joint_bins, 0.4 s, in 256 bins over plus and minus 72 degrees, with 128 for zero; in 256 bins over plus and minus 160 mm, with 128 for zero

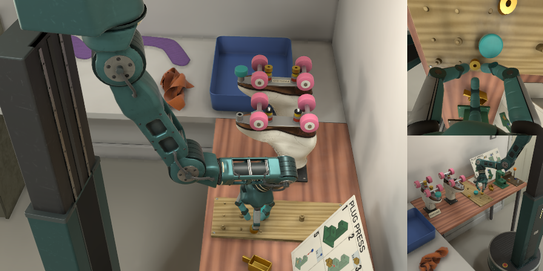R joints -22 16 66 27 -112 44, 364 165 62, -1 0 -100, 95 -32 -1, 27, tips 0 -22 152, 19 11 152, -19 11 153. Torso joints 830. Base. Camera 466 -884 1261, -18 75 -64, 98 22 -2

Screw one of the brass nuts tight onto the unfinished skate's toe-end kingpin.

128 129 125 128 129 126 48 128 127 128 129 128 128 128 128 128 128 128 128 128
